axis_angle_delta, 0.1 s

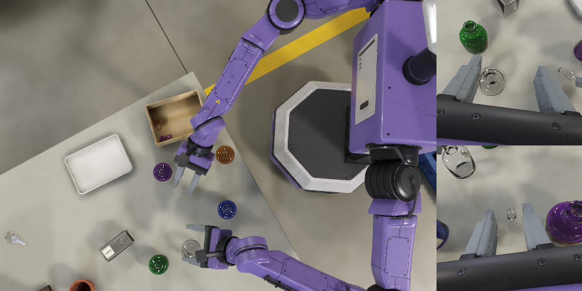R 575 290 46, 28 77 -57, 94 -34 0, 36. L 539 441 107, 72 0 -69, -4 -100 -4, 72. Camera 470 323 1265, 1 -12 -99, -100 -8 -1

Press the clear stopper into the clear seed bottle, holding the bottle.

right position: 0.1 0.0 -0.1; rotation: 0.32 -0.47 -0.82 0.2
left position: -1.0 2.7 -1.8; rotation: -0.25 -0.94 0.23 9.5
